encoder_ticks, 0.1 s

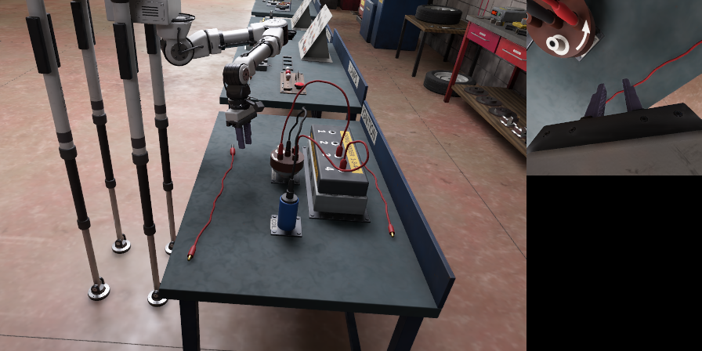R joints -21 99 94 136 -82 -80 -88, 508 -266 904, 16 -9 -98, -48 -88 1, 30. Torso joints 644. Base. Camera 567 -1422 1502, 1 85 -53, 100 3 6
1810,3174,3118,3592,1110,1139,1050,30,644,0,0,2048

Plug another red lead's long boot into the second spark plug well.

1813,3159,3117,3551,1023,1124,1178,30,644,0,0,2048
